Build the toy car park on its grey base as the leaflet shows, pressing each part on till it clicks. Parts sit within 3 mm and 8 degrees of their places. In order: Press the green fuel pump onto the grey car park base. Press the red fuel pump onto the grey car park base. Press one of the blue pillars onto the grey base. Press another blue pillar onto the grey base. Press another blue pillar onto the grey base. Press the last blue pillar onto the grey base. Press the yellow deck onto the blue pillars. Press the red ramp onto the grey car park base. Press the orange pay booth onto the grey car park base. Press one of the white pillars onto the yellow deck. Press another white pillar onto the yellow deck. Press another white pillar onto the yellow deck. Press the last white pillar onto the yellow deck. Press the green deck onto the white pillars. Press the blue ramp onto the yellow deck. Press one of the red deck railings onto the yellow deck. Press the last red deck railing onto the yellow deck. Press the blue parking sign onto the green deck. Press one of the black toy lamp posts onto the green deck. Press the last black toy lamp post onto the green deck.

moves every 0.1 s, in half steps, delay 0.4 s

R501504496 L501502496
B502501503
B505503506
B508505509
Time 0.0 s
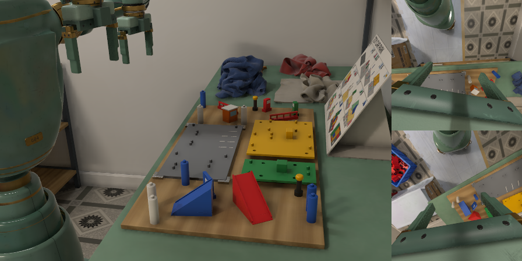C523 R442552474500600500550500586110e384507430 L451571574501600500550500587110e443533642

B511507511
B513508512
B515507513
B516507513
B518508515
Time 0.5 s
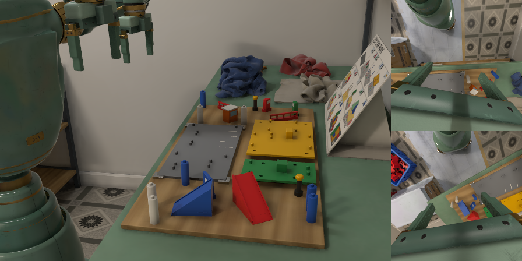C523 R443551477500600499549501587110e386506431 L451571576501600499549500587110e443533643

L504502491 B520510518
B522511521
B523512522
B525513523
B527514525
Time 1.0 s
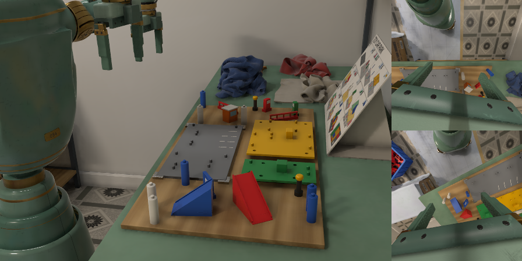C523 R458552481500600500544500590110e400508429 L460571581501600500544500590110e452529644

B528513525
B529513525
B529515527
B528516527
B528514526
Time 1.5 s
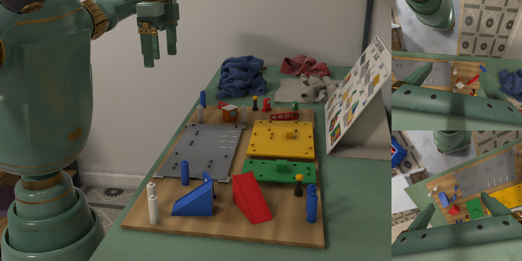C523 R479554486500600501536499593110e424508435 L472571586501600501536498593110e456530654

B529513524
B527512524
B525512524
B523511522
B521510519
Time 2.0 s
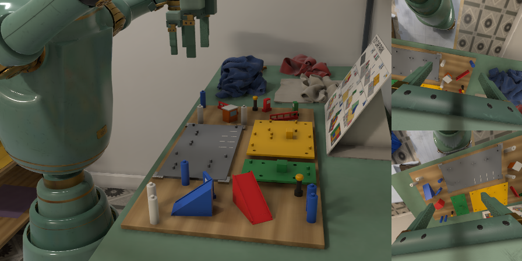C523 R500552503500600500527500596110e452506447 L484571601501600500526500596110e456534666

B519509517
B517509515
B514507513
B511505510
B509504508
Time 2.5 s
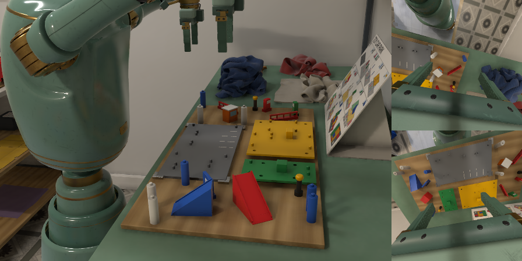C523 R516552514500600500519500598110e474506455 L492571611501600500519500598110e461534674

B506503505
hold
hold
hold
hold
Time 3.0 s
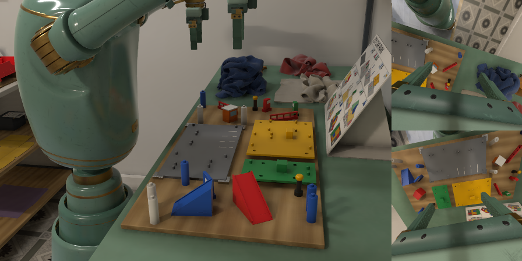C523 R524552521500600500515500599110e486506460 L496571617501600500515500599110e462534678

hold
hold
hold
R488516488500508500460 L520510493500508500460
R477534473500516500460 L543520488500516500460
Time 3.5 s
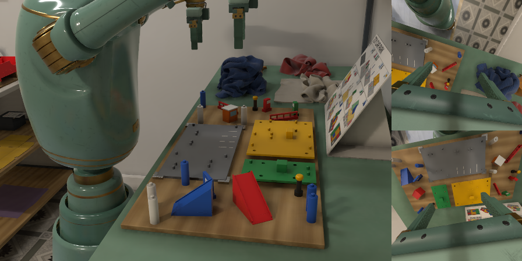C523 R525552521500600500515500599110e487506461 L496571617501600500514500599110e463534679

R464554455500528500460 L569530478500528500460
R451570444500538500468 L587538471500538500464
R446576439500546500500 L599544470500546498500
R445578437500552500500 L603546470500550498500
R443580436502554500500 L603544470500554498500
